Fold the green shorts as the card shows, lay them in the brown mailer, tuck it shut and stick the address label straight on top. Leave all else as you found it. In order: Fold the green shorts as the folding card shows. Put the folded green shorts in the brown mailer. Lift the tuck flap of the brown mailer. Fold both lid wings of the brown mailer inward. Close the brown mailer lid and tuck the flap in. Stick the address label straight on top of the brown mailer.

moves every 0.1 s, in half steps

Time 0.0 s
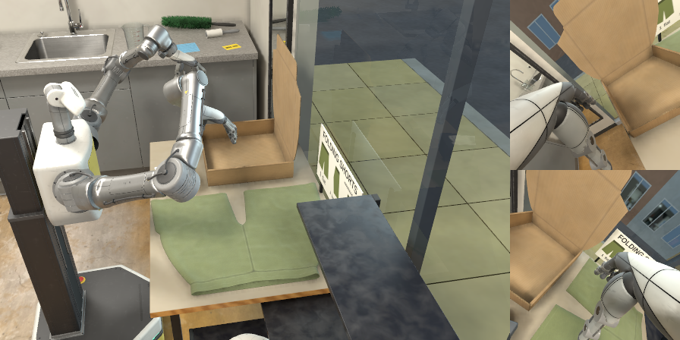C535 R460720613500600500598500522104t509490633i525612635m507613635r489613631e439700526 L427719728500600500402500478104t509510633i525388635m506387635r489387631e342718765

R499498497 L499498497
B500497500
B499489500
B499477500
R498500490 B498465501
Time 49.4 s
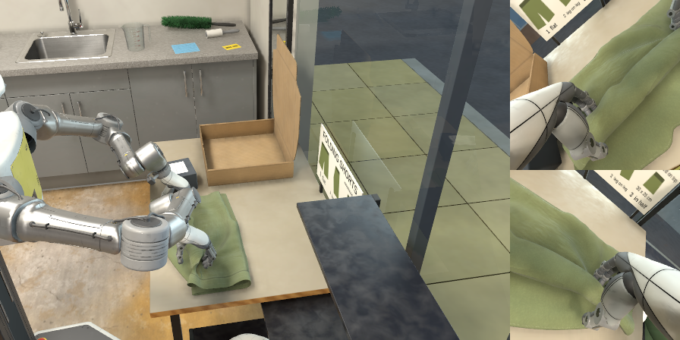C535 R444779528480598496597521516060t512513634i525589635m507589635r489590631e432685447 L423779593479598497404479483060t512487634i525411635m507411636r488411632e353734659

R473500496 L465500494500500500500
R474498494 L467498495
R473498496 L465498494
R473500496 L465500494
R471500495i500499500 L466498492
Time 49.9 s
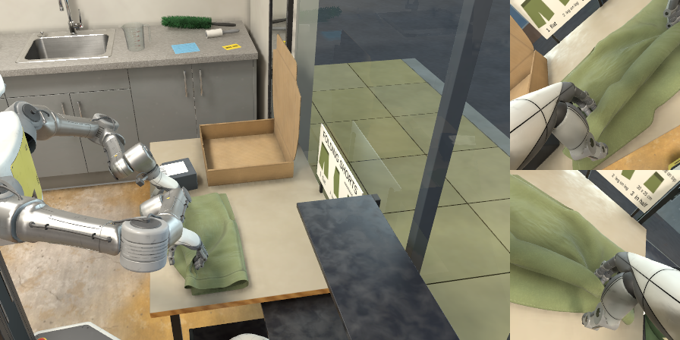C535 R438779527480598496596521516060t512513634i525590635m507589635r489590631e432685447 L414779591480598497404480483060t512487634i525411635m507411636r488411632e348736661

R472498493 L467498495
R471498495i499498500 L467500495
R473500496 L465500494
R473500496 L465500494
R471500495i500498500 L465500494
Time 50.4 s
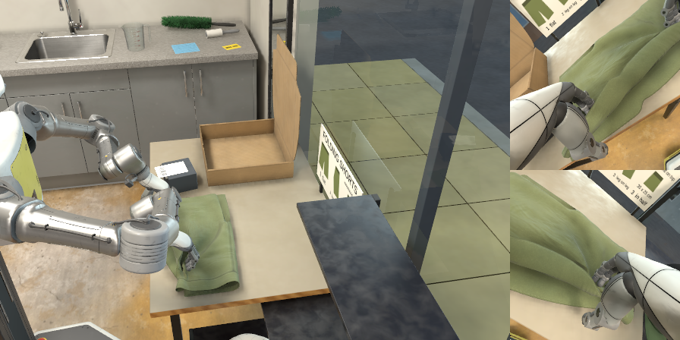C535 R432779526480598496597521516060t512513634i524589635m507589635r489590631e432686446 L406779590480598497404480483060t512487634i525411635m507411636r489411632e343738662

R471498495 L466498492
R473498496 L466498492e491500505
R473500496i500498500 L466498492
R473500496 L469498491500502500500e481520493
R476498495 L476496481499504497500e449600440
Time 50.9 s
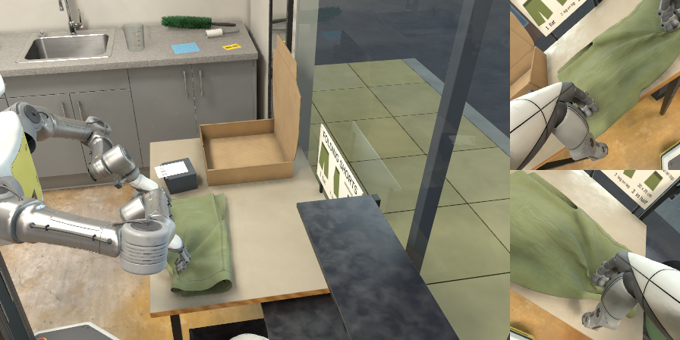C535 R425779525480598496596521516059t512513634i525589636m507589635r489590631e432687446 L398779588480598497403480484060t512487634i525411635m507411636r488411632e339740662

R478498496 L475498492500500500500e412662379
R482500496 L474502503e420634387
R487500496i501498500 L478504505e454568431
R492500498 Le485526471
hold
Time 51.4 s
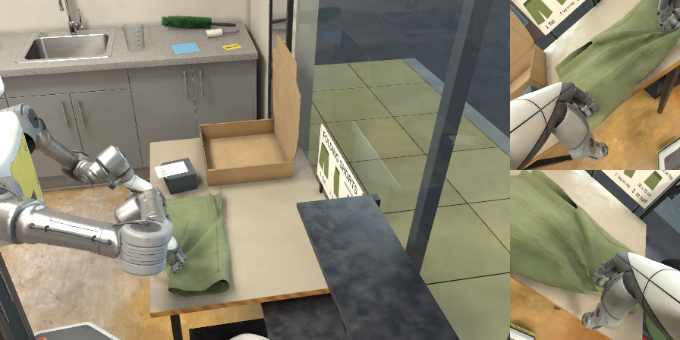C535 R421779524480598496596521516059t512513634i525588636m507589635r489590631e432688447 L393779588480598497403480484060t512487634i525411635m507411636r488411632e324766641

hold
hold
Rm499500500
R498496499i499499499 L498496499
R500488500 L501488498e497526461
R500478500 L500482500e492546425
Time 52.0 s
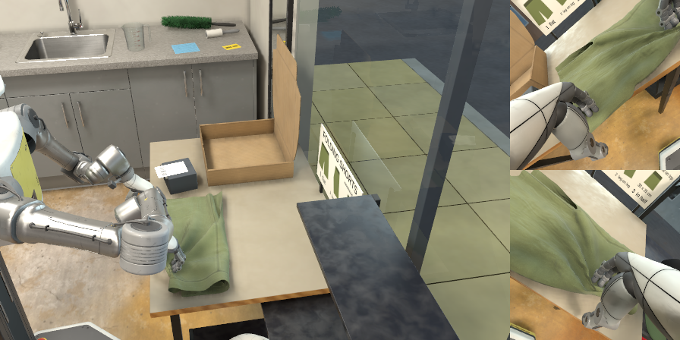C535 R421778524479598496596521516059t512513634i525588635m506589635r489590631e432687447 L394778588480598497403480484060t512487634i525411635m507411636r488411632e324768638

R500468500 L498482499e498538432
R503462499i500500501 L498488499e503518466
R502474501 Le505504489
Ri500501501
R499498502
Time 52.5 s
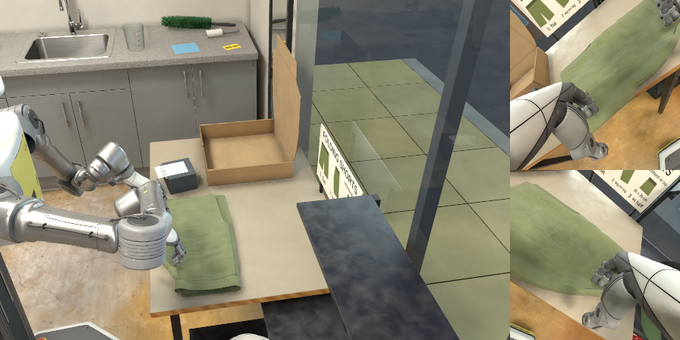C535 R422772524480598496596521516059t512513634i525588636m506589635r489590631e431683446 L394776588480598497403480484060t512487634i525411635m507411636r488411632e324773629

hold
R498498499
hold
hold
L496500498
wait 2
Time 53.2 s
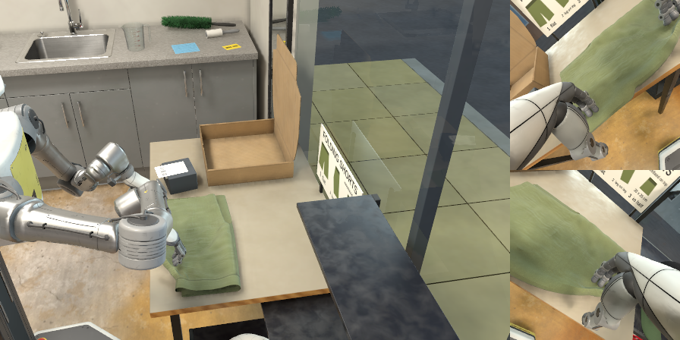C535 R422772524479598496596521516059t512513634i525589636m506589635r489590631e431682446 L394776588480598497403480484060t512487634i525411635m507411636r488411632e323773629

hold
R502494492 L508496502
R507488486502498501500 L518494504
R511482477 L529492505
R515478469501496498500 L538490505
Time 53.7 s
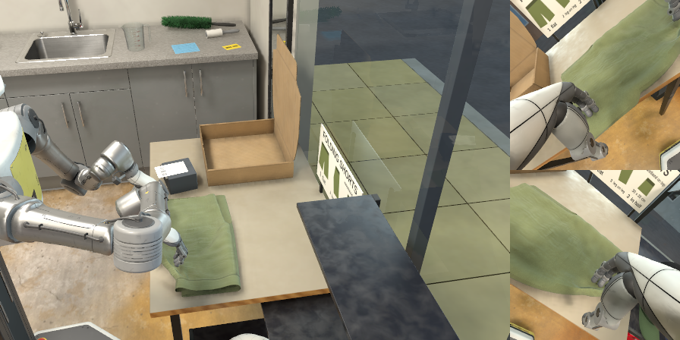C535 R424769521479598497596521517059t512513634i525589636m506589635r489590631e430680442 L398775589480598497403479484060t512487634i525411635m507411636r488411632e327772629

R519476467e484468461 L541490507
R519476467500496500500 L545492509
R519478469 L544494510
R518482469500496500500 L544494510
R519482467 L544494510
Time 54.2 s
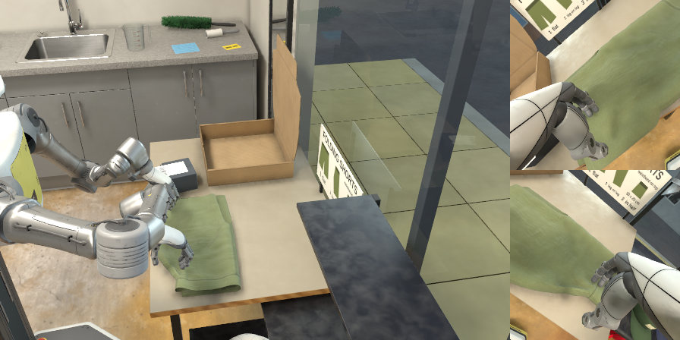C535 R430764512480598496596521521059t512513634i525589636m506589635r489590631e425673431 L411774591479598497404479484060t512487634i525411635m507411636r488411632e336769629

R520482468500496500500 L544496510500498500500
R520484468 L544496510
R521488466500496500500 L543496512
R523488467500496500500 L543496512
R522488469500496500500 L541498511
